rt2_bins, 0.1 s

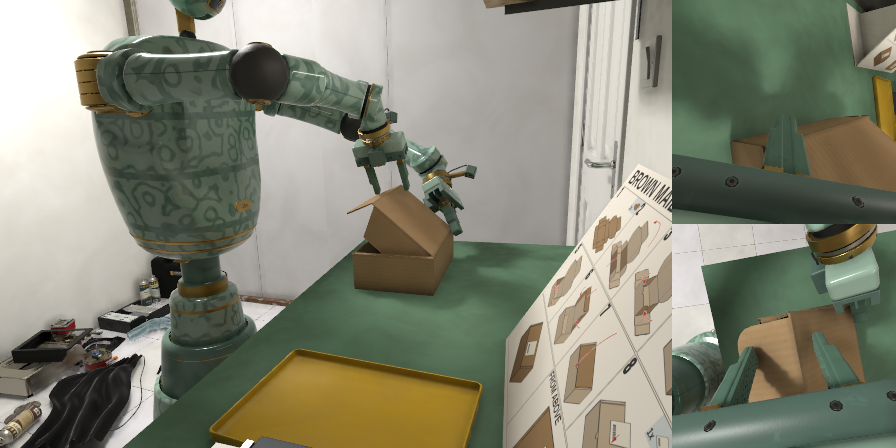R 478 113 179, 13 38 -92, 99 0 14, 59. L 621 137 76, 41 -64 -65, -34 -76 55, 0. Base. Camera 760 -917 349, -37 90 -23, 93 37 -6

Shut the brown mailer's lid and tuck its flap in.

0 130 128 124 129 126 128 119 128 128 128 128 128 128 255 128 128 128
